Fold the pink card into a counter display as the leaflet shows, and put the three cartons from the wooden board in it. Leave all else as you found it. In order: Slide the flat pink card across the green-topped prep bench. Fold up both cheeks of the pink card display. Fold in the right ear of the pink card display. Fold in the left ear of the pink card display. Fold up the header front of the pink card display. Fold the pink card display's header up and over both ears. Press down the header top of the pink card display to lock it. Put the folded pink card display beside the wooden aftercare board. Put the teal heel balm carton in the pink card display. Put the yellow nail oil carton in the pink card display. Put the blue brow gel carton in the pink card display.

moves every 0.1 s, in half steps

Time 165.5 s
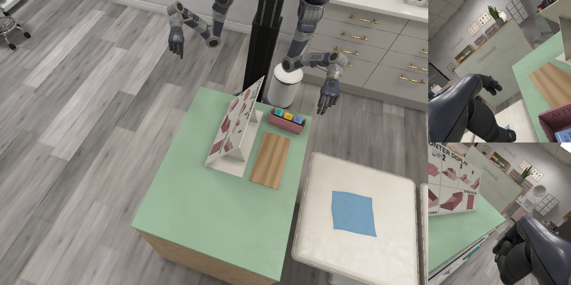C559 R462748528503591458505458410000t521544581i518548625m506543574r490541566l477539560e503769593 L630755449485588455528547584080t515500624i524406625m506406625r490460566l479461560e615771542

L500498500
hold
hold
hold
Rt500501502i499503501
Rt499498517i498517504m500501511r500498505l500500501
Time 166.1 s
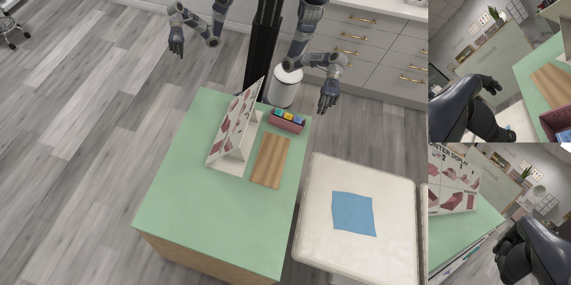C559 R462748528503591458505458410000t521544582i517549625m506543575r490541566l477539560e503769593 L630755449485588455528547584080t515501624i524406625m506406625r490460566l479461560e615771542

Rt496481538i500533504m499512532r499500525l501498514
Rt495458541i503549500m498540547r498527550l499510538
Rt495448526i503538498m498559539r498555551l496543546
Rt498462508i504524497m499552519r498565530l493562530
Rt499480499i502513497m500525503r500538509l495555506
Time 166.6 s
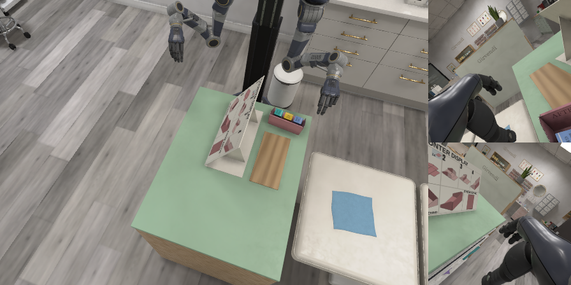C559 R462749528503591458505458410092t516493624i520600626m504601626r488595624l473586609e503769593 L630755449485588455528547584080t515501624i524406625m506406625r490460566l479461560e615771542

Rt500492498m500510499r500517498l499525496
Rr500507498l500511495
hold
hold
Rl500502499
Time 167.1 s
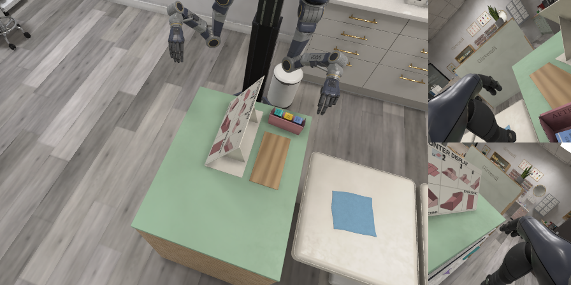C559 R462748528503591458505458410096t515488623i521604625m504606625r488606621l472604603e503769593 L630755449485588455528547584080t515501624i524406625m506406625r490460566l479461560e615771542

Rr500501500
hold
hold
hold
hold
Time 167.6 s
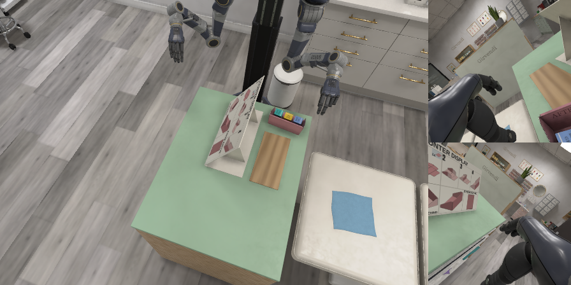C559 R462748528503591458505458410096t515488623i521604625m504606625r488607621l472605602e503769593 L630755449485588455528547584080t515501624i524406625m506406625r490460566l479461560e615771542

done
